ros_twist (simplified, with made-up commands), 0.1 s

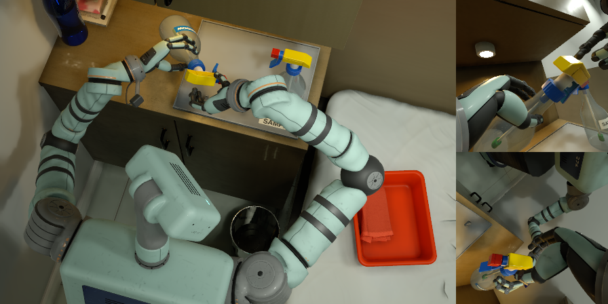R 517 -9 1050, 71 53 -47, -70 57 -42, 44, tips 13 11 105, 17 68 106, 3 68 105. L 597 59 995, 32 -78 -54, -71 18 -68, 29, tips 7 -21 104, 20 -60 105, 2 -66 105. Base. Camera 0 -189 2150, 33 8 -94, 26 -97 0

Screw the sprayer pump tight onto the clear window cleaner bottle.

right_twist: {linear: {x: 0.009, y: 0.005, z: -0.005}, angular: {x: -1.07, y: -0.81, z: 0.74}}
right_gripper: {position: 0.044}
right_thumb: {thumb_x: 0.000, thumb_y: 0.000, thumb_z: 0.000}
right_index: {index_x: 0.000, index_y: 0.000, index_z: 0.000}
right_middle: {middle_x: 0.000, middle_y: 0.000, middle_z: 0.000}
left_twist: {linear: {x: 0.000, y: 0.000, z: 0.000}, angular: {x: 0.00, y: 0.00, z: 0.00}}
left_gripper: {position: 0.015}
left_thumb: {thumb_x: 0.000, thumb_y: 0.000, thumb_z: 0.000}
left_index: {index_x: 0.000, index_y: 0.000, index_z: 0.000}
left_middle: {middle_x: 0.000, middle_y: 0.000, middle_z: 0.000}
cmd_vel: {linear: {x: 0.000, y: 0.000}, angular: {z: 0.00}}
